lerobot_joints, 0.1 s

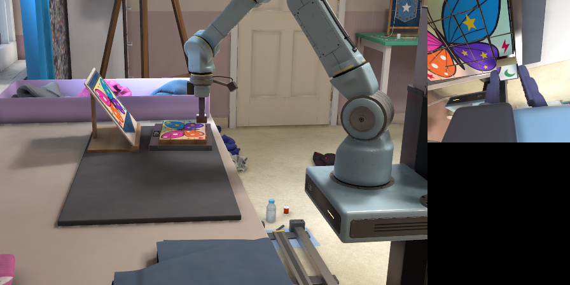R joints 35 29 1 107 -13 53 -44, 459 -268 70, 0 3 -100, -10 -99 -3, 31. Torso joints 375. Camera 625 1346 482, -12 -95 -30, -99 12 1
{"j1.pos": 34.9, "j2.pos": 28.5, "j3.pos": 0.7, "j4.pos": 106.6, "j5.pos": -12.7, "j6.pos": 53.3, "j7.pos": -43.7, "grip.pos": 43, "t1.pos": 374.8}

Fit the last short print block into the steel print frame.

{"j1.pos": 38.5, "j2.pos": 30.5, "j3.pos": 3.2, "j4.pos": 104.9, "j5.pos": -9.7, "j6.pos": 56.0, "j7.pos": -48.5, "grip.pos": 37, "t1.pos": 374.8}
